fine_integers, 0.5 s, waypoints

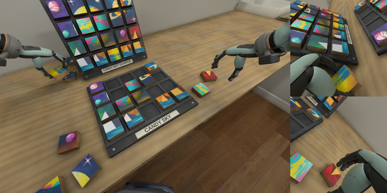R 582 -245 78, 0 0 -100, 90 43 0, 61, tips 12 2 105, 18 76 105, 4 76 105. L 561 377 75, 1 1 -100, -86 50 0, 45, tips 13 -10 105, 18 -67 106, 3 -67 105. Base. Head 4 32. Camera 257 7 333, 61 6 -79, 7 -100 -3
58232,-24483,7794,16742,26537,-42,6133,1249,248,10458,1788,7641,10540,364,7642,10533,56114,37709,7526,-15590,27145,124,4491,1287,-980,10451,1794,-6720,10556,307,-6741,10525,0,0,0,757,5660

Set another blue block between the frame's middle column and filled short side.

55754,-20038,7182,15204,27471,-5,6151,1258,223,10454,1780,7599,10532,389,7685,10530,49538,23623,7503,-2488,31326,-46,3045,1370,-2692,10236,1754,-5625,10419,323,-6149,10420,-9,10,1,743,5643
